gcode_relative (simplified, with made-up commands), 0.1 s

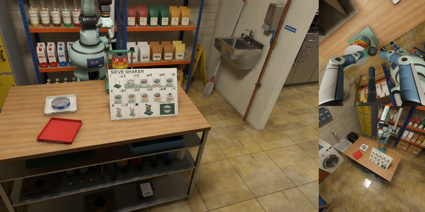R 429 -37 359, -1 0 -100, -99 -15 1, 46, tips 0 -31 147, 27 15 146, -27 16 147. Base. Camera 1790 -581 879, -66 49 -57, 55 83 8

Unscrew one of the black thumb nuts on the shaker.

G91 G1 X0.0 Y0.0 Z-0.7 A0.0 B0.0 C0.0 S45.7
